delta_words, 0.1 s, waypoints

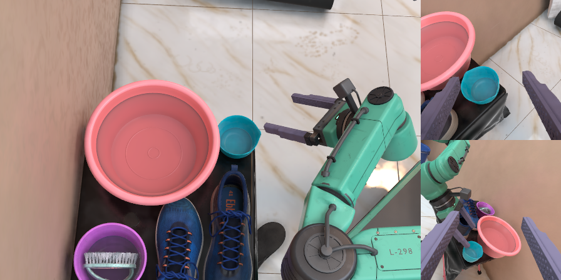R 349 809 645, -67 18 -72, -72 -40 56, 80. L 186 1041 495, -67 60 45, 63 13 76, 80. Camera 1558, 4 92 39, 100 -4 0

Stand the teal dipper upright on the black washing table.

done
